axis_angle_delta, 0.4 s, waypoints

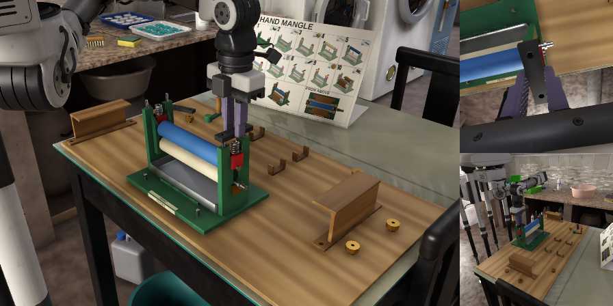R 551 -152 220, -2 0 -100, 1 -100 0, 21. Base. Camera 5 -724 609, 59 64 -49, 73 -68 0

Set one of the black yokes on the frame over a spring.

position: 0.0 0.0 -1.0; rotation: -0.67 -0.70 0.24 0.1; gripper: 0.0
